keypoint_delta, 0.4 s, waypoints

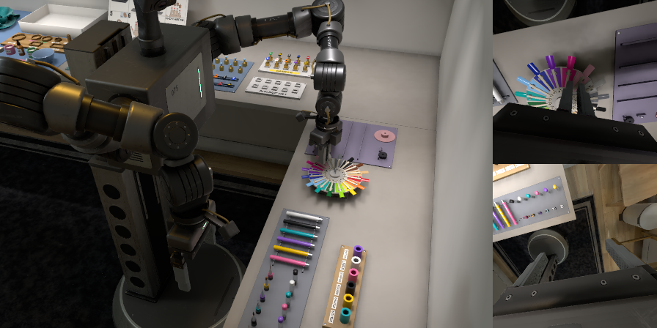R -120 738 611, 0 100 0, -34 0 -94, 110. L 210 954 1187, -1 100 0, 66 0 75, 10. Base. Camera 1023, -2 63 77, 100 3 0

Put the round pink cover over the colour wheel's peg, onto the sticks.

R500500500 L610492587504500505497501499 B500500500
